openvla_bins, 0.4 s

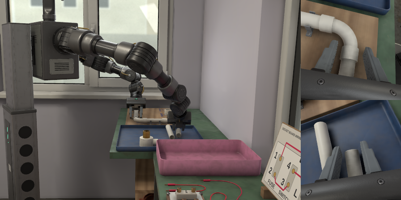R 142 141 1605, 4 58 82, 100 3 -7, 34. L -82 93 1808, 1 78 -62, -100 -1 -3, 46. Base. Camera 437, 2 -99 -17

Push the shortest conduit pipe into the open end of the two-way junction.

128 133 129 128 128 128 78 128 133 128 128 128 128 106 128 128 128
